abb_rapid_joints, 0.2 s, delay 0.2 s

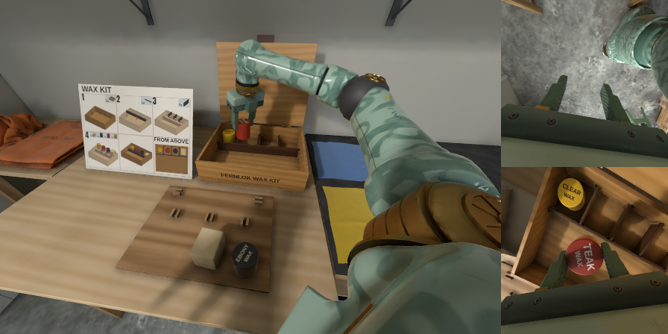R joints 116 62 -91 79 120 -106 65, 611 -458 155, 23 -6 -97, -25 -97 0, 53. L joints 156 58 -111 128 162 -114 34, 378 240 238, -1 0 -100, -94 -34 0, 54. Torso joints 199. Base. Head -46 40. Camera 190 -61 441, 53 -55 -64, -72 -70 0
T_ROB_R: MoveAbsJ [116.2,61.6,-91.5,78.6,120.2,-106.3,65.1], vmax, fine, tool0;
T_ROB_R: g_MoveTo 52.6;
T_ROB_L: MoveAbsJ [155.5,57.9,-110.8,128.0,162.1,-114.1,33.9], vmax, fine, tool0;
T_ROB_L: g_MoveTo 54.4;
Set_torso [199.1];
Set_base [0.0,0.0,0.0];
Set_head [-45.9,40.0];

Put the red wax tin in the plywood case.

T_ROB_R: MoveAbsJ [111.7,57.7,-88.9,62.0,117.1,-102.1,50.5], vmax, fine, tool0;
T_ROB_R: g_MoveTo 47.3;
Set_base [0.0,0.1,0.0];
Set_head [-46.0,40.2];
